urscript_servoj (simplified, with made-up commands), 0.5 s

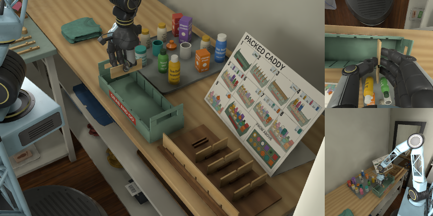R joints 42 16 39 133 -8 36 -77, 496 -29 946, -2 9 -100, 19 98 8, 0, tips 0 -13 175, 30 10 177, 0 10 178, -30 10 177. Torso joints 461. Base. Camera -223 -967 1778, 52 53 -67, 72 -70 0
servoj([0.7292, 0.2718, 0.6732, 2.3275, -0.1391, 0.6321, -1.3387])
rq_move(255)
set_thumb([0.000, -0.013, 0.175])
set_index([0.030, 0.010, 0.177])
set_middle([0.000, 0.010, 0.178])
set_ring([-0.030, 0.010, 0.177])
set_torso([0.461])
set_base([0.000, 0.000, 0.0000])

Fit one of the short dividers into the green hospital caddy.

servoj([0.6446, 0.3339, 0.6679, 2.3467, -0.1901, 0.5632, -1.2194])
set_thumb([0.000, 0.010, 0.163])
set_index([0.030, -0.002, 0.173])
set_middle([0.000, -0.002, 0.173])
set_ring([-0.030, -0.002, 0.173])
set_base([0.000, 0.000, 0.0001])
